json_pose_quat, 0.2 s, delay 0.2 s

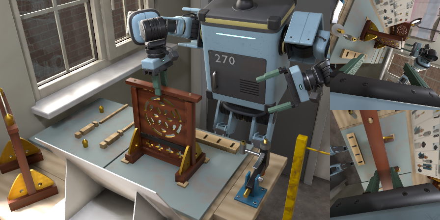R 541 -82 322, 0 10 -100, 100 -1 0, 29. L 392 234 313, 38 -83 -40, 16 -37 92, 110. Base. Camera 1386 527 824, -71 -50 -49, -56 83 -5
{"right": {"position": [0.541, -0.082, 0.322], "rotation": [0.033, -0.711, -0.702, -0.036], "gripper": 0.029}, "left": {"position": [0.392, 0.234, 0.313], "rotation": [0.535, 0.819, 0.174, 0.119], "gripper": 0.110}, "base": [0.000, 0.000, 0.000]}

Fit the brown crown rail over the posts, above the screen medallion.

{"right": {"position": [0.541, -0.082, 0.313], "gripper": 0.000}}
